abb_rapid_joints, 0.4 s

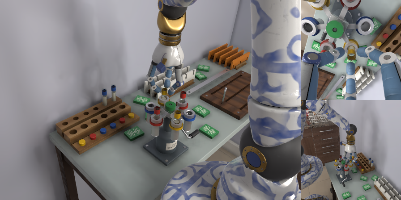R joints 11 13 -9 116 2 51 -21, 423 -129 208, 0 0 -100, 100 -1 0, 27, tips 0 -22 146, 19 11 146, -19 11 147. Torso joints 534. Base. Camera -12 408 653, 55 -60 -58, -71 -70 5
MoveAbsJ [11.5,12.9,-8.9,116.0,2.3,51.2,-20.8], vmax, fine, tool0;
g_MoveTo 27.4;
Set_thumb [0.0,-21.6,146.5];
Set_index [18.7,10.8,146.5];
Set_middle [-19.0,10.7,146.5];
Set_torso [533.6];
Set_base [0.0,0.0,0.0];

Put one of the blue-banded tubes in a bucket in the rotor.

MoveAbsJ [10.1,13.3,-8.3,106.6,1.9,60.2,-18.3], vmax, fine, tool0;
g_MoveTo 27.6;
Set_thumb [0.0,-21.7,146.5];
Set_index [18.9,10.2,146.5];
Set_middle [-19.5,11.0,146.5];
